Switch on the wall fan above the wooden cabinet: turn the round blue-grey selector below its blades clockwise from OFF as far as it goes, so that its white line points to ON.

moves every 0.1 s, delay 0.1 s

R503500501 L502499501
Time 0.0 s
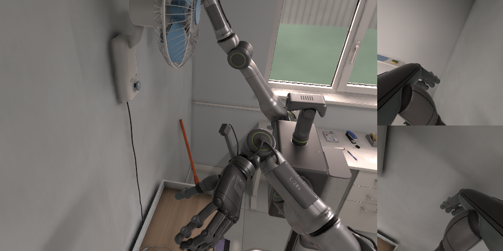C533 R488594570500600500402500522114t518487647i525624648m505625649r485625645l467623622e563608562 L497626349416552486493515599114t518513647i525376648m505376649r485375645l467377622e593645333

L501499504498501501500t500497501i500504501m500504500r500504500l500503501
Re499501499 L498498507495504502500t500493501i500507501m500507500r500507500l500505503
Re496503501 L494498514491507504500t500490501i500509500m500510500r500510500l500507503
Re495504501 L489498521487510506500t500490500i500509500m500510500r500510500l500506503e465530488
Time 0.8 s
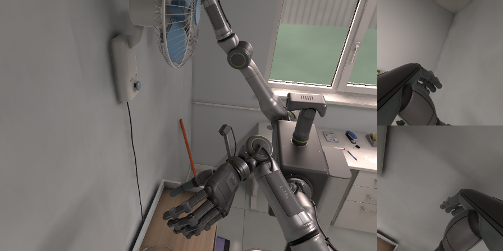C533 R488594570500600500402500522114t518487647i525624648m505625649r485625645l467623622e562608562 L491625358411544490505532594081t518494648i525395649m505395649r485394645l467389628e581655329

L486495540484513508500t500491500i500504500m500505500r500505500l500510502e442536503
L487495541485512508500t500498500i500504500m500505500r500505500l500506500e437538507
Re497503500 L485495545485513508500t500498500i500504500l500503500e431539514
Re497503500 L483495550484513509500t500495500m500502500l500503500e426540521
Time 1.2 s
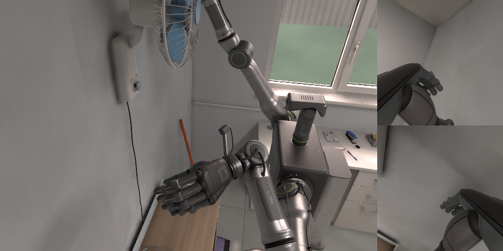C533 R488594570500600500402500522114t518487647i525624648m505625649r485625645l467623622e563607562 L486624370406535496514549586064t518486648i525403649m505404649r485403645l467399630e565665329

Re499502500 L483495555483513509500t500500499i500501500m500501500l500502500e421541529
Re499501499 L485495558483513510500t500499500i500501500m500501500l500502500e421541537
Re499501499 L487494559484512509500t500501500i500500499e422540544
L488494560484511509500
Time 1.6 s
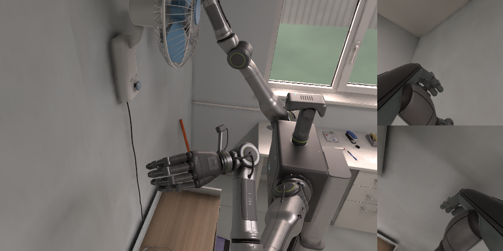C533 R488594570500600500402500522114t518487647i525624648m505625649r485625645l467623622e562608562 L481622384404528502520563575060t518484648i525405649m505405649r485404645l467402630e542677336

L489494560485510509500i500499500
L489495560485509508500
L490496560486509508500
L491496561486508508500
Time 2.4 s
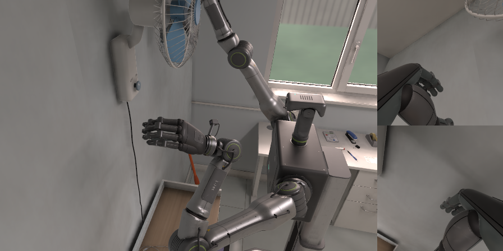C533 R488594570500600500402500522114t518487647i525624648m505625649r485625645l467623622e563607562 L473620422402515514520586547060t518483648i525405649m505406649r485404645l467402630e503696374

L496498563487505506500
L497499564487504506500
L498500565487504506500
L500500566487503506500
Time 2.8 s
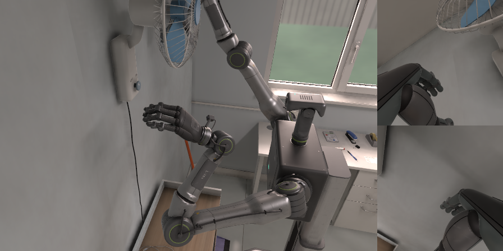C533 R488594570500600500402500522114t518487647i525624648m505625649r485625645l467623622e562608562 L471619441402512517517593533060t518483648i525405649m505406649r485404645l467402630e493704401

L501500567487503506500
L502501569487503506500
L503501570486503507500
L505501572486503507500
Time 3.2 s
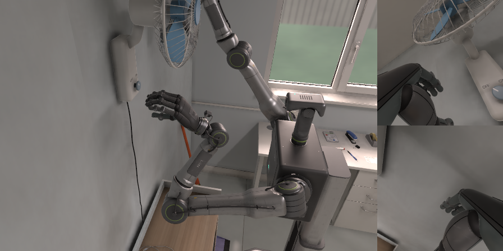C533 R488594570500600500402500522114t518487647i525624648m505625649r485625645l467623622e562608562 L470619462402509519512597519060t518483648i525405649m505406649r485404645l467402630e491712430

L508501572487503508500
L509501571488503508500
L510501561490503508500
L509501548493502507500
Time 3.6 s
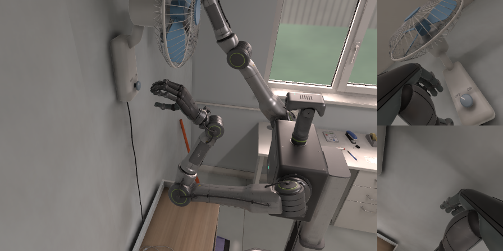C533 R488594570500600500402500522114t518487647i525624648m505625649r485625645l467623622e562608562 L472620484402504520505600505060t518483648i525405649m505406649r485404645l467402630e497721457

L507501530
L504500514498501503500
L502500504
hold
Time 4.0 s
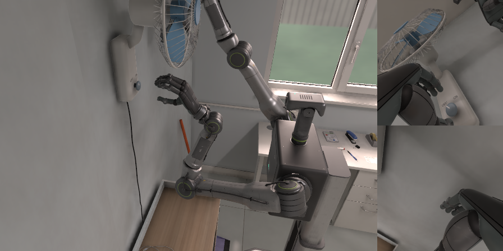C533 R488594571500600500402500522114t518487647i525624648m505625649r485625645l467623622e562608562 L474620494402500521500600500060t518483648i525405649m505406649r485404645l467402630e504726471

hold
hold
hold
hold
L503498499
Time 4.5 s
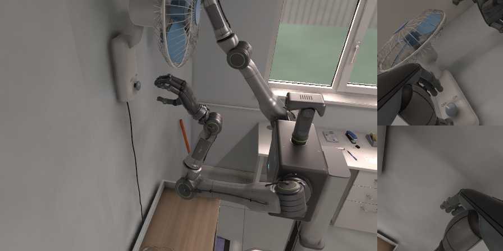C533 R488594570500600500402500522114t518487647i525624648m505625649r485625645l467623622e562608562 L473620494402500522500600500060t518483648i525405649m505406649r485404645l467402630e505727471

L503498498
hold
hold
hold
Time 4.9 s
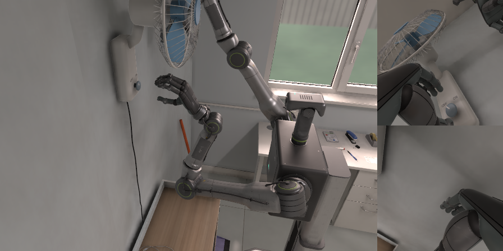C533 R488594570500600500402500522114t518487647i525624648m505625649r485625645l467623622e562608562 L474620494402500522500600500060t518483648i525405649m505406649r485404645l467402630e504726471

L502499499
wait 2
L491496499t500497500i500503500m500504500r500503500l500502500
L479493499t500495500i500505500m500505500r500505500l500504500
L465491500i500505500m500505500r500505500
L457490501t500496500i500505500m500503500r500505500l500504500
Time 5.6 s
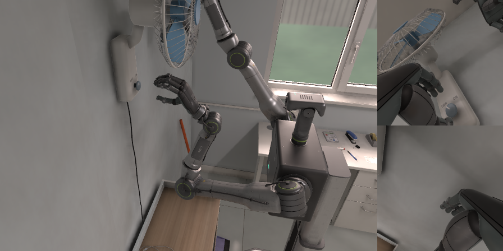C533 R488594571500600500402500522114t518487647i525624648m505625649r485625645l467623622e562608562 L472619494402500522500600500055t518481648i525408649m505409649r485407645l467404630e504726470

L457492503i500501500m500501500l500504500
L463495504t500492499i500503500m500502500r500506500l500507500
L474497504t499498500m500503500r500502500l500501500
L483498503t499497500i500506500m500506500r500504500l500502500
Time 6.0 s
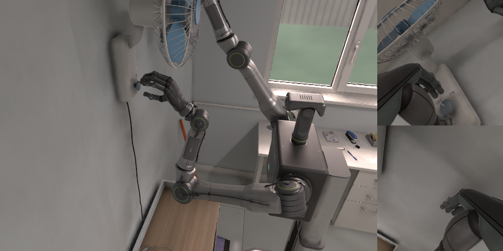C533 R488594570500600500402500522114t518487647i525624648m505625649r485625645l467623622e562608562 L459617495402500522500600500046t518476648i525412649m505412649r485413645l467410630e500724463

Lt500495500i500508500m500508500r500505500l500504500
Lt500491500i500510500m500505500l500509500
Lt500496500i500505500m500505500r500505500l500505500
Li500501500m500501500r500506500l500505500
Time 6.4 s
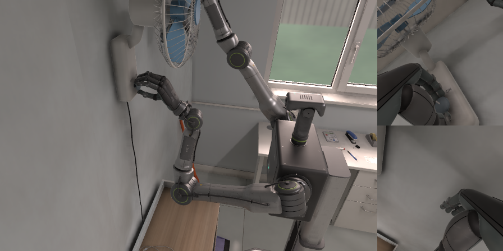C533 R488594570500600500402500522114t518487647i525624648m505625649r485625645l467623622e562608562 L454616496402500522500600500034t518471648i525419649m505420649r485418645l467414630e500724461

Lt501490497i500504498m500502499l500505500
L500500499499500500500t501482495i500508497m500503498r500503500
L501499499492500502500t502481495i500510497m500505498
L501499499484500504500t501481495i499511497m500506498r500501500
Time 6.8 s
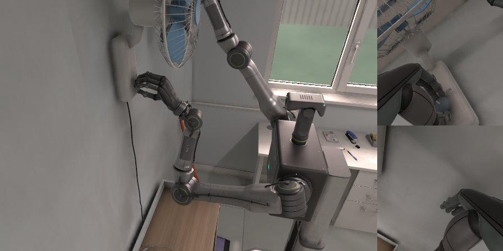C533 R488594570500600500402500522114t518487647i525624648m505625649r485625645l467623622e562608562 L454617496402500522500600500030t518469648i525421649m505421649r485425645l467422630e500724461

L501499499471500507500r500502500l500501500
L501499499461500509500
L501499499453500510500
L501500499450501511500
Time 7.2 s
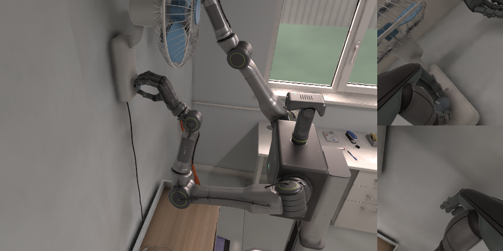C533 R488594570500600500402500522114t518487647i525624648m505625649r485625645l467623622e562608562 L454617496402500521495597477029t519468648i525422649m504422649r485427645l467424630e497722453

L501500499448501512500
L501500499447501512500
L501499499447501512500
L501499499448501511500
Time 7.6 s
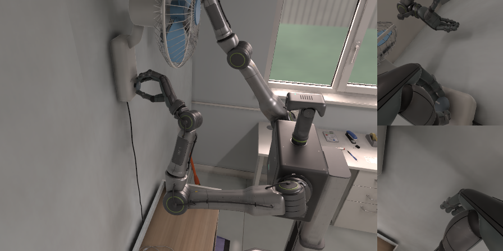C533 R488594570500600500402500522114t518487647i525624648m505625649r485625645l467623622e562608562 L454617496402500521485571431028t519468647i525422649m504422649r485427645l467424630e492711438

L501499499455501510500
L501499499464501508500
L501499500476501505500
hold
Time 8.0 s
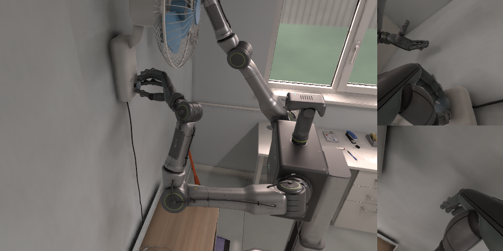C533 R488594570500600500402500522114t518487647i525624648m505625649r485625645l467623622e562608562 L454617495402499521480529406028t519468648i525422649m504422649r485427645l467424630e490698431

L501499500t498482495
hold
hold
Lt496482495
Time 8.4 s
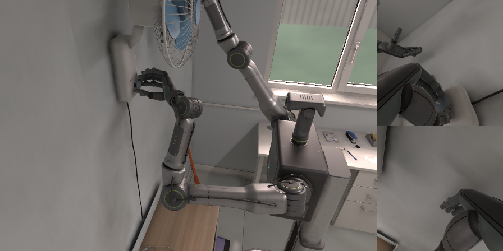C533 R488594570500600500402500522114t518487647i525624648m505625649r485625645l467623622e562608562 L454617495402499522479518404028t521467648i524422649m504422648r485427645l467424630e490695430

hold
hold
Lt495483495
hold
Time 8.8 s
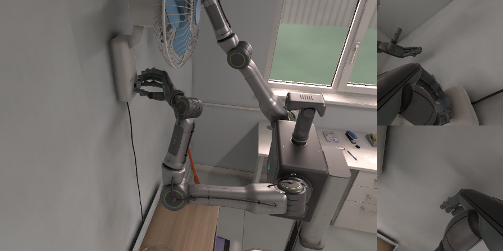C533 R488594570500600500402500522114t518487647i525624648m505625649r485625645l467623622e562608562 L454617495402500522478518404028t521467648i524422649m504422648r485427645l467424630e490695430

hold
hold
Lt494483495
hold
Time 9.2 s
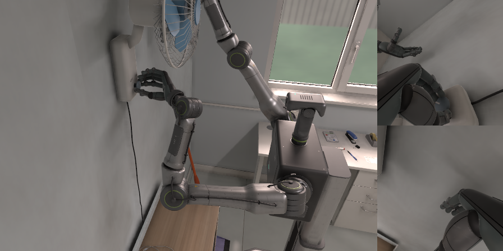C533 R488594570500600500402500522114t518487647i525624648m505625649r485625645l467623622e562608562 L454617495402500522478518404028t521467648i524422649m504422648r485427645l467424630e490695430

Lt494484496i500510498m501504499
Lt497493498i500504499m500502499
Lt501500500i500500499m500500499
L502499500t500501500i500499500m500499500r500499500l500499500
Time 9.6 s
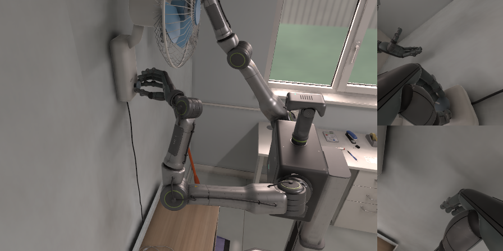C533 R488594570500600500402500522114t518487647i525624648m505625649r485625645l467623622e562608562 L454617495402500522478518404028t520468648i524421649m504422649r485427645l467424630e490695430

hold
Lt499501500i500499500m500499500r500498500l500498500
L503499500t499502500i500498500m500498500r500497500l500497500
L509499498t499506500i500494500m500493500r500493500l500493500
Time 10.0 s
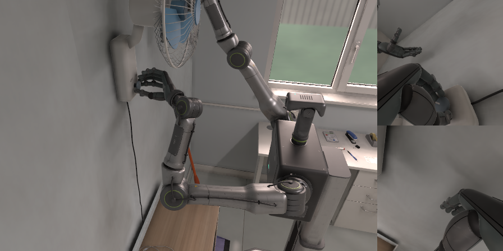C533 R488594570500600500402500522114t518487647i525624648m505625649r485625645l467623622e562608562 L454617495402500522479517404032t521469648i524420649m504420648r485426645l467423630e490694430

L518499496t498510500i500491500m500490500r500488500l500488500
L530502489t498511500i500489500m500489500r500488500l501485500
L541505483t498510500i500489500m500489500r500487500l501485499
L547511475t499510500i500489500m501490500r500485500l501488499
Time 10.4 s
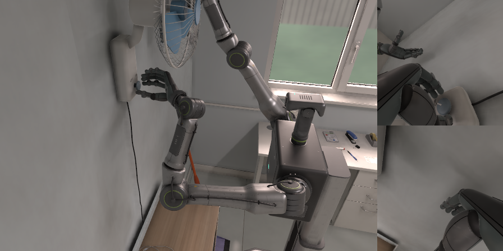C533 R488594570500600500402500522114t518487647i525624648m505625649r485625645l467623622e562608562 L458618494402500522478517404051t519479648i525410649m504410648r485414645l467409631e490694430

L547516468t499510500i500489500m501490500r500486500l500489499
L543521463t500508500i500493500r500490500l500493500
L537525460r500496500
L530525462
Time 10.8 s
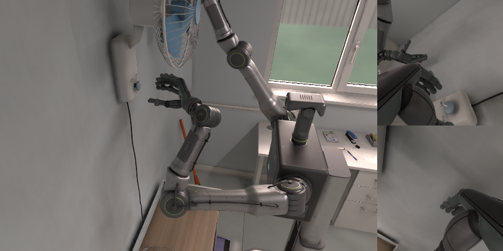C533 R488594570500600500402500522114t518487647i525624648m505625649r485625645l467623622e562608562 L470621487402499522478517404075t518490648i525397649m505398649r485398645l467395629e490694419

L523522468
L516515478
L509509488
hold
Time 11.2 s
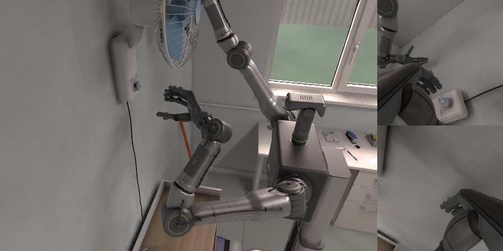C533 R488594570500600500402500522114t518487647i525624648m505625649r485625645l467623622e562608562 L478628476402499522479518404079t518493648i525396649m505397648r485395645l467393630e493695402

hold
hold
hold
hold
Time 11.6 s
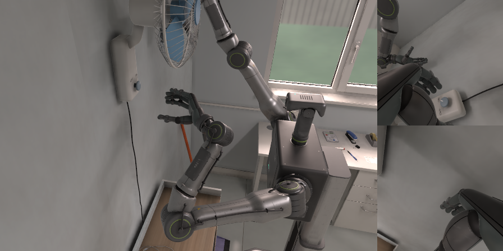C533 R488594570500600500402500522114t518487647i525624648m505625649r485625645l467623622e562608562 L480630474402500522478517404079t518493648i525396649m505397648r485395645l467393630e493695399

hold
hold
hold
hold
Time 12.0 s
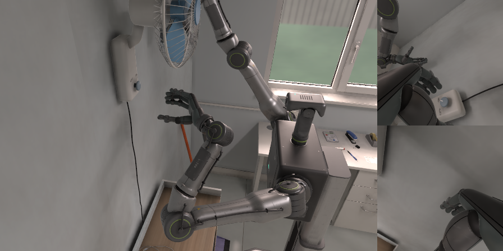C533 R488594570500600500402500522114t518487647i525624648m505625649r485625645l467623622e562608562 L480630474402500522479517404079t518493648i525396649m505397648r485395645l467393630e493695399

hold
hold
hold
hold
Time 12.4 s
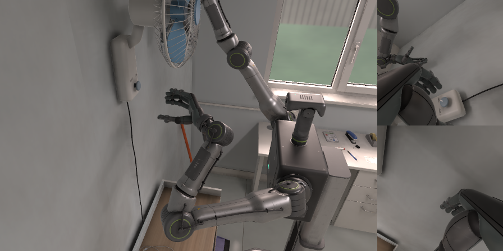C533 R488594570500600500402500522114t518487647i525624648m505625649r485625645l467623622e562608562 L480630474402500522479517404079t518493648i525396649m505397648r485395645l467393630e493695399

hold
hold
hold
hold
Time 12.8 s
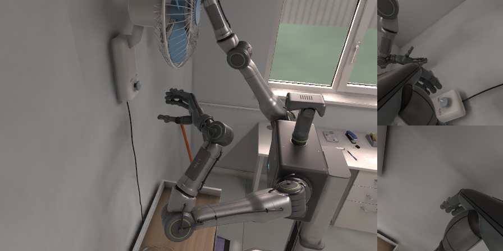C533 R488594570500600500402500522114t518487647i525624648m505625649r485625645l467623622e562608562 L480630474402500522479517404079t518493648i525396649m505397648r485395645l467393630e493695399

hold
hold
hold
hold
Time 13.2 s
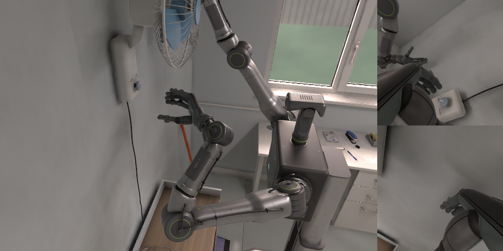C533 R488594570500600500402500522114t518487647i525624648m505625649r485625645l467623622e562608562 L480630474402500522479517404079t518493648i525396649m505397648r485395645l467393630e493695399

done
